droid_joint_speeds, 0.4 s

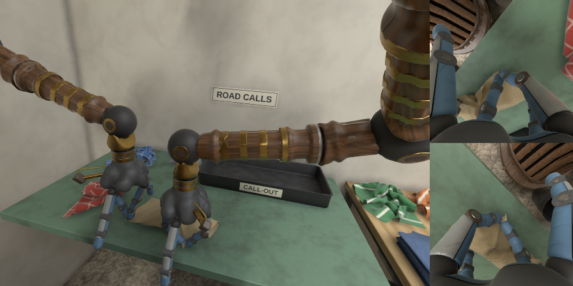R joints 37 56 -125 119 43 -81 6, 378 -25 15, 0 0 -100, -1 100 0, 1, tips 0 -11 176, 116 0 177, 0 9 175, -118 0 176. L joints 51 71 -132 126 48 -71 0, 402 163 43, 0 0 -100, 0 100 0, 0, tips 0 10 181, 126 0 173, 2 -3 181, -116 0 177. Torso joints 479. Base. Camera -42 -196 485, 90 22 -36, 26 -96 6

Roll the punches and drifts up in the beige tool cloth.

[0.00, 0.00, 0.00, 0.00, 0.00, 0.00, 0.00, 1.00, 0.000, 0.012, -0.007, 0.000, 0.000, 0.000, 0.000, -0.016, -0.008, 0.000, 0.000, 0.000, 0.00, 0.00, 0.00, 0.00, 0.00, 0.00, 0.00, 1.00, 0.000, 0.000, 0.000, 0.000, 0.000, 0.000, 0.000, 0.000, 0.000, 0.000, 0.000, 0.000, 0.000, 0.000, 0.000, 0.000]
